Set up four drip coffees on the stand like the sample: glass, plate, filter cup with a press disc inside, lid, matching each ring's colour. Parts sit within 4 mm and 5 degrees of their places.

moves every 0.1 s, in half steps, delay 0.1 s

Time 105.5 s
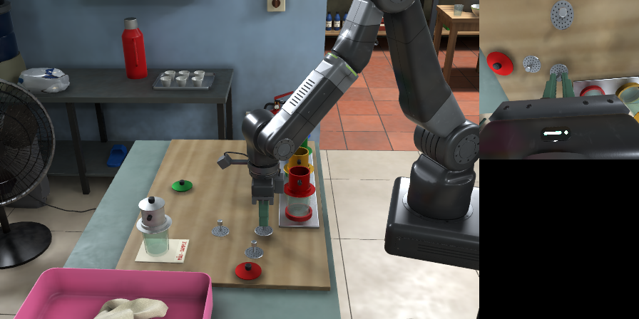C528 R510670501500600500508500600011e571540507

R511400510
R518394516
R528400524
R545418539
R560440554
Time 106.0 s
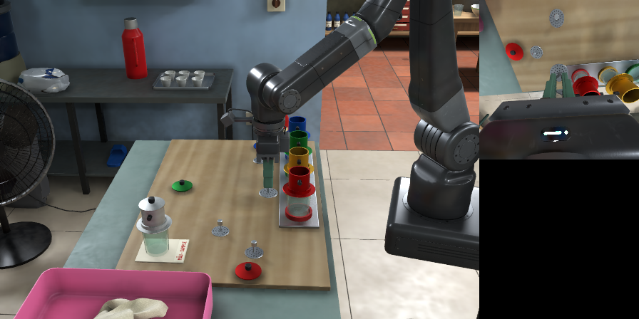C528 R515644505500600500508500600011e591531516

R569468561
R569492561
R554510548500500500500
R535518532
R517512516
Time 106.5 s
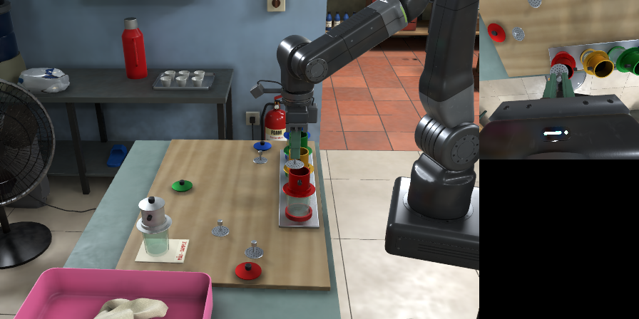C528 R531640519500600500508500600011e606527523

R506504505
hold
hold
R500508500
R500516500
R500526500
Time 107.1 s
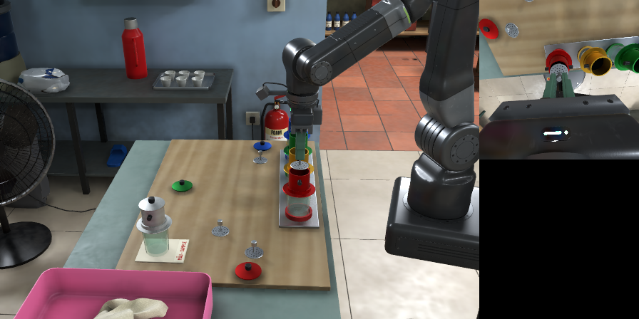C528 R532642520500600500508500600011e605527523

R500530500
R500534500
R500534500
R502528501
R502522501
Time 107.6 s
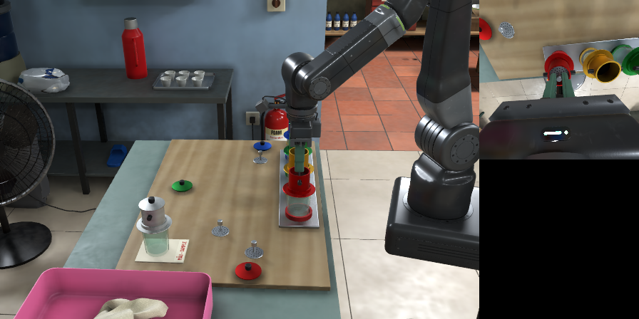C528 R532651520500600500508500600011e598529521

R502514501
R500508500500500500510
R502502501500500500506
hold
hold
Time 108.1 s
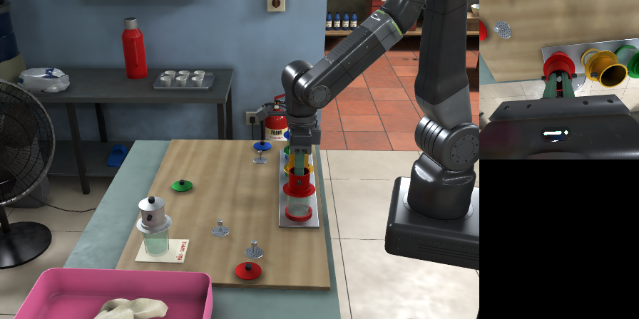C528 R532654520500600500508500600018e597529521

R500500500
hold
hold
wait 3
R502480501
R499460497
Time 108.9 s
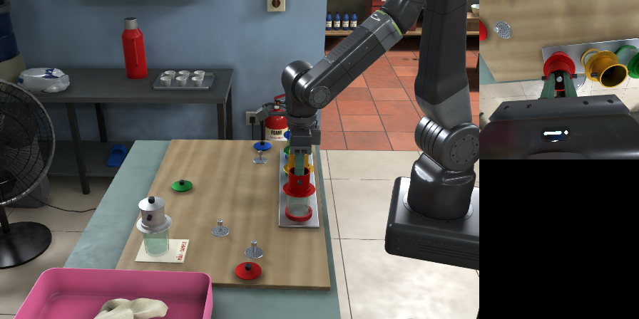C528 R532653520500600500508500600017e598529521

R487452482
R472456463500500500519
R450474440
R437496422
R430514414
